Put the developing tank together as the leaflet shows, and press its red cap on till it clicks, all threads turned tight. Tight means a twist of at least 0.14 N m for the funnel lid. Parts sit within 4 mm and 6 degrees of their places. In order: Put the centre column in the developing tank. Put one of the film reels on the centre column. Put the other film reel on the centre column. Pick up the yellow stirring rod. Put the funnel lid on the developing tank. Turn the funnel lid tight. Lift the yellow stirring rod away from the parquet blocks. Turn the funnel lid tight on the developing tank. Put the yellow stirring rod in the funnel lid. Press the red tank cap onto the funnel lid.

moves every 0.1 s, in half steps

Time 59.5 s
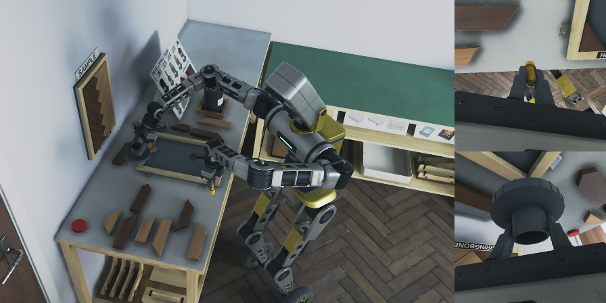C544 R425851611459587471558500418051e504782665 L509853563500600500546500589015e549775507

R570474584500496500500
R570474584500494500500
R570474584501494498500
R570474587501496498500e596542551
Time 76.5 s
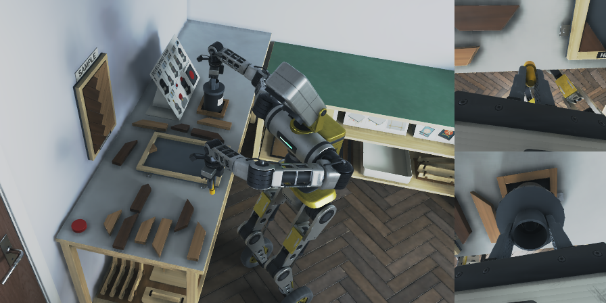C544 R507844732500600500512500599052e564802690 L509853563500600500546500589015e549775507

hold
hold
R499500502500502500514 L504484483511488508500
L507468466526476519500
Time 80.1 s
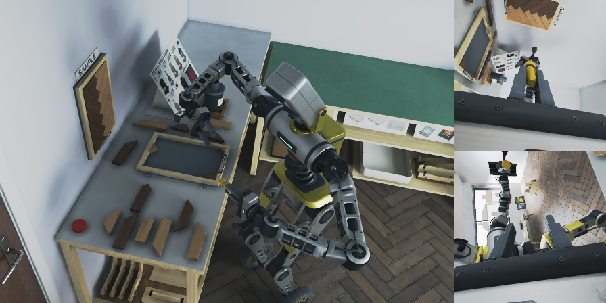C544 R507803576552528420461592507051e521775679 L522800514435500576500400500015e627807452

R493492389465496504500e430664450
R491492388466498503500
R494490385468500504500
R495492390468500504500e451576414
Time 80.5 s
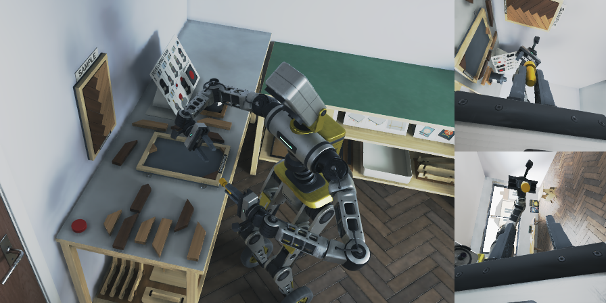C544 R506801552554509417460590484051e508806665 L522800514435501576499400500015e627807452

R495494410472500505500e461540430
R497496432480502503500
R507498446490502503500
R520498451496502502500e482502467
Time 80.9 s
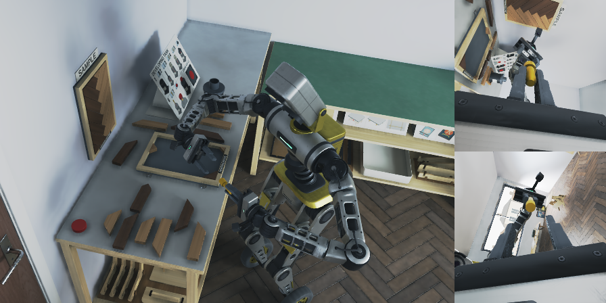C544 R507800538554500416458587473051e501813652 L522800514435500576500400500015e627807452

R529500449e478486472
R532500449e477482471
R528500454e478482469
R523500460e481484472
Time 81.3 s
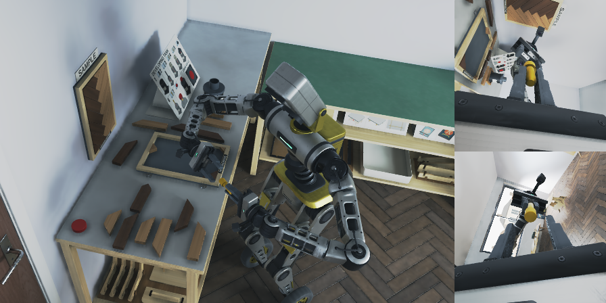C544 R514800528554500416458587473051e497810646 L522800514435500576500400500015e627807452

R515500476
R506500492
hold
hold
R505500489500500500492
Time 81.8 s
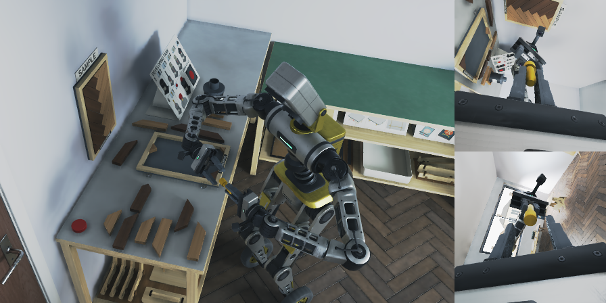C544 R515800526554500416458587473051e495809643 L522800514435500576500400500015e627807452

R513500478500500500486e490490483
R516500474500498500500e488488479
R513500478e490488480
R508500486
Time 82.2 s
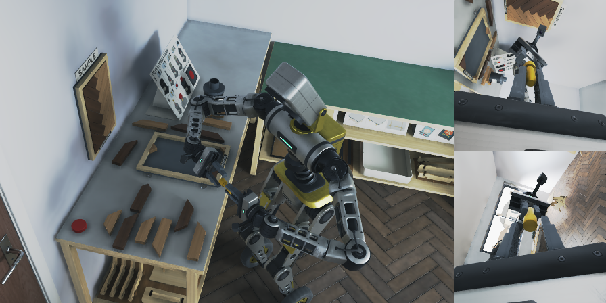C544 R518800521555500416458587472037e493807639 L522800514435500576500400500015e627807452

R503500495
hold
R500500500500500500478
R500500500
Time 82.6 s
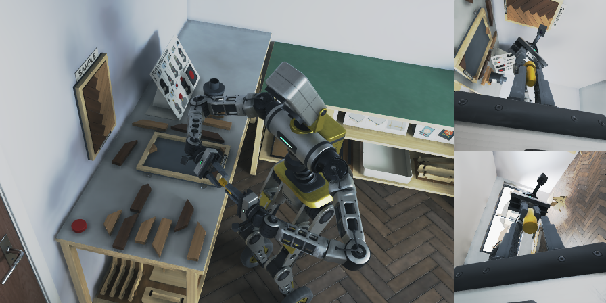C544 R518801521555500416458587472037e493807638 L522800514435500576500400500015e627807452

hold
hold
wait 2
L500500500502500501531
hold
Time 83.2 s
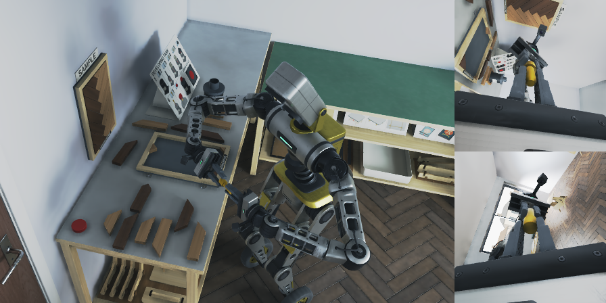C544 R518801521555500416458587473022e493807638 L522800514435500576500400500026e627807452

hold
hold
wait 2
R494500515 L509500487
R481502540502500501500e508478540 L525500461e535508506
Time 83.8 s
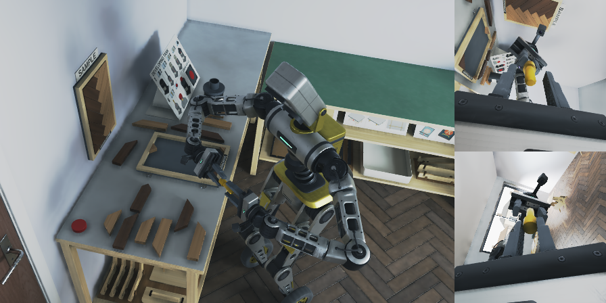C544 R518801522555500416458587473022e493807639 L523800513435500576500400499046e628807452

R479502571507500505500 L541498443492500494503e553496506
R486504596515500510500 L550496437483500483500e556468501
R495506610521500512500 L545490458469502471505e535448493
R499506615522500513500 L530488492457502460500e497450488
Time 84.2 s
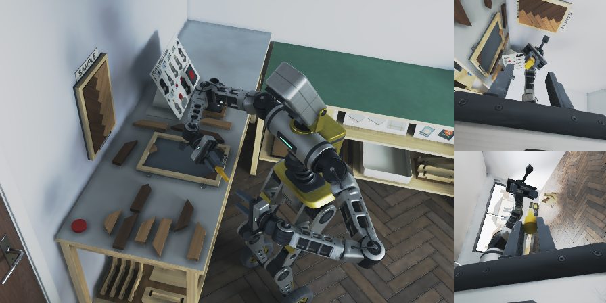C544 R515801540554511416453586481022e499797657 L532799502436516575488401512054e638802453

R499508615522498513500 L517486514450498452506e458452483
R498506616522498513500 L513486519450496450500e435450481
R497508614522498513500 L516486516450496450505
R499506615521498515500 L518484513449496451500
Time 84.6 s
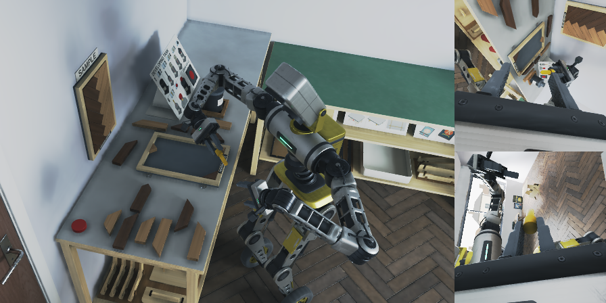C544 R514803565552529419444583494022e514787675 L536796505450562560456422544065e625791449

R498508616522498513500 L518488513448494453504
R498506616522498513500 L520494514446494452500
R496508615522498513500 L521502512446494452500
R495508617522500513500 L522510511448494453500e403426536
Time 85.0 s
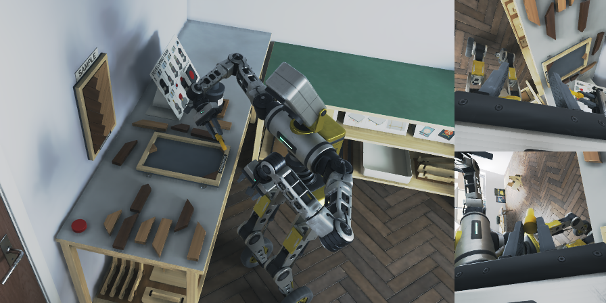C544 R513804589548546425436577506022e533778686 L540795508476593527433464565069e602777452

R497508618524500515500e581474524 L522514511456496459500e429428538
R497506618524498515500e576482517 L517514510464498467500e451436534
R497506618522498513500e568484512 L511512505477498481500e474454526
R494506619522500513500e564484506
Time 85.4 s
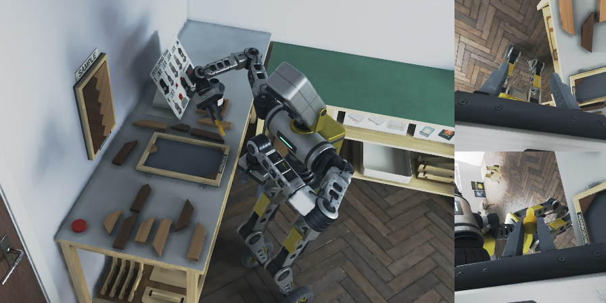C544 R512805614542562434429568518022e550773690 L543798510499600501426499568069e590764459

R497506618524500515500e555488502 L503502500498500499500
R497506618524498515500 L500500500
R494506619522498513500
R493506620523500512500e540464492
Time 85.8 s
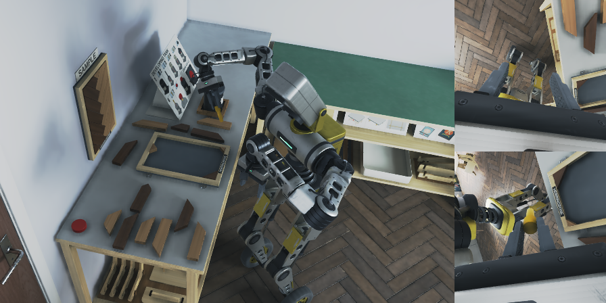C544 R512806639535576445422556527022e561770690 L543798510500600500426500568069e590763459

R494506621525500513500
R496506620524500515500
R496508620524500515500
R494512621524500515500e519476491
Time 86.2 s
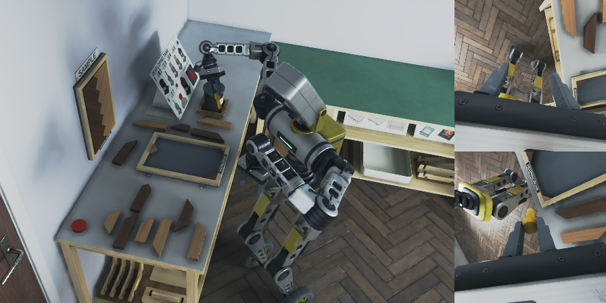C544 R511807664527587458417543536022e568765689 L543798510500600500426500568069e590763459

R494514621524500515500
R493514620524500515500
R493516620525500513500
R494518621525500513500
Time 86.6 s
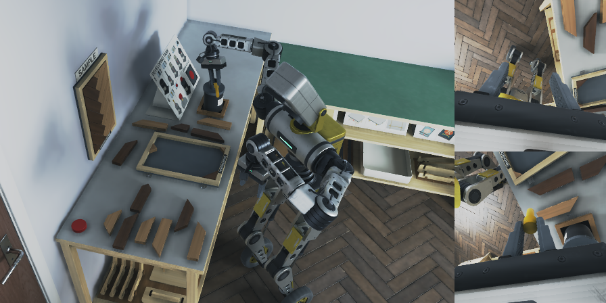C544 R509810689517595472414528542022e570763687 L543798510500600500426500568069e590763459

R494518621524500515500
R494518621524500515500e491514506
R493518620524498515500
R491518619523500512500
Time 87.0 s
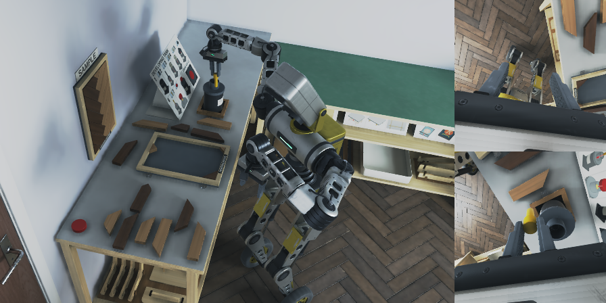C544 R508814714507599488411512545022e569765688 L543798510500600500426500568069e590763459

R493514606522500511500
R495512583517500510500
R497508552513500507500
R497504525
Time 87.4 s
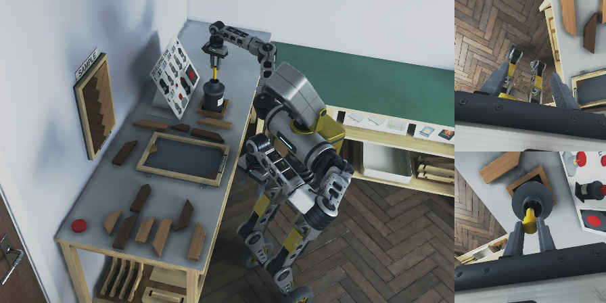C544 R508816732500600499411501546022e565766689 L543798510500600500426500568069e590763459

R498500506
hold
hold
R500518500
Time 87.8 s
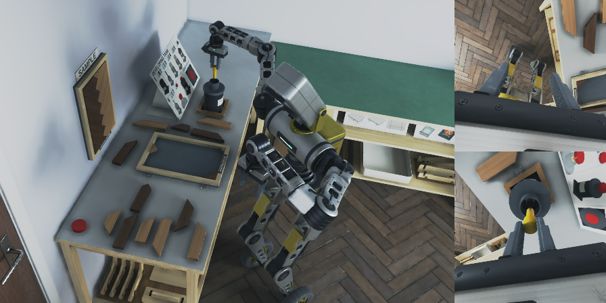C544 R507816732500600500411500546022e565766689 L543798510500600500426500568069e590763459

R498538499
R498546499
R500544500e507524505
R500538500
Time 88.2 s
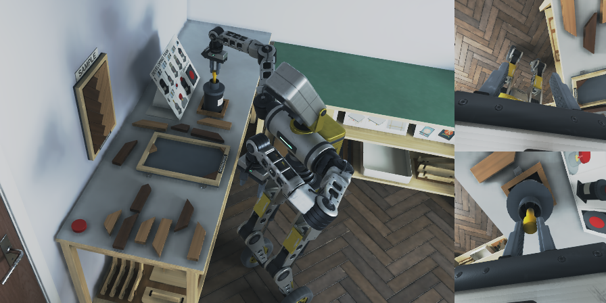C544 R507825732501600500411500546022e565770690 L543798510500600500426500568069e590763459

R500534500
R500532500
R500530500
R498530499
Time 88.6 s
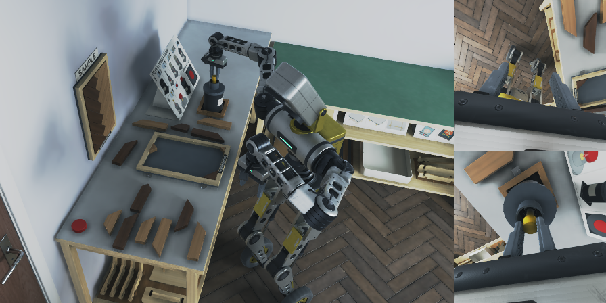C544 R507832732500600500411500546022e566773690 L543798510500600500426500568069e590763459

R501526498
R500516500
hold
R500500500
